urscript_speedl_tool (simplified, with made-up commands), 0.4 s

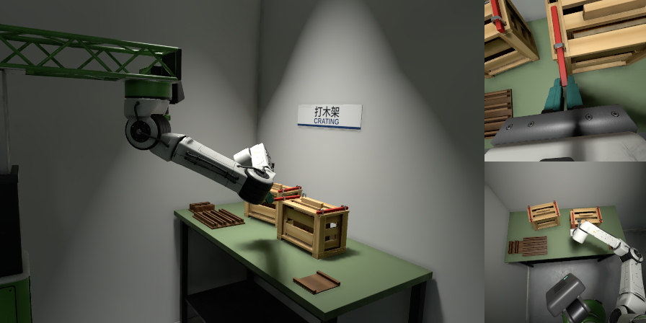R 128 365 1472, 51 80 32, 53 0 -85, 12. Base. Camera 1355, 0 14 99, 100 -3 0

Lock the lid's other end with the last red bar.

speedl(in_tool([0.059, -0.001, 0.044, 0.00, 0.00, 0.00]), a=5)
rq_move(255)
set_base([0.000, 0.000, 0.000])
